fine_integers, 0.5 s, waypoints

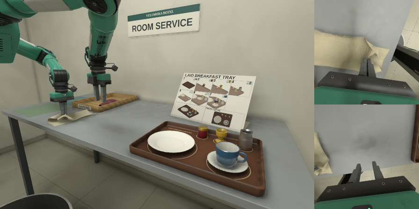R 342 -368 162, 0 1 -100, 0 -100 -1, 35. L 319 -75 50, -4 0 -100, -100 0 4, 2. Base. Camera -182 -993 335, 83 49 -25, 51 -86 0
34179,-36789,16158,-31336,32,-37,3473,31939,-7493,5008,22005,-21988,-429,168,0,0,0

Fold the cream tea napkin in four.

34187,-36793,16150,-31337,34,-36,3473,29186,-7715,3343,22183,-22176,-69,34,5,-14,0
